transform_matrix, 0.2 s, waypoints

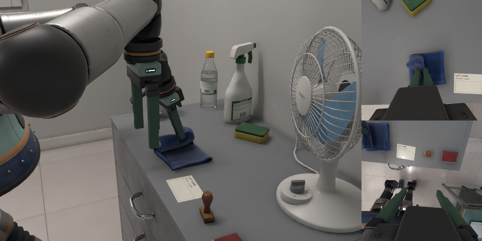R 365 -250 224, -1 0 -100, 1 -100 0, 80. L 543 12 68, 31 1 -95, 5 -100 0, 8. Camera 193 -833 513, 35 84 -40, 92 -39 -1
right matrix: 1.000 0.005 -0.008 0.365 0.005 -1.000 -0.002 -0.250 -0.008 0.002 -1.000 0.224; gripper: 0.080
left matrix: 0.951 0.053 0.306 0.543 0.051 -0.999 0.014 0.012 0.306 0.003 -0.952 0.068; gripper: 0.008

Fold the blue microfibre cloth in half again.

left matrix: 0.951 0.053 0.306 0.547 0.052 -0.999 0.013 0.008 0.306 0.003 -0.952 0.064; gripper: 0.007
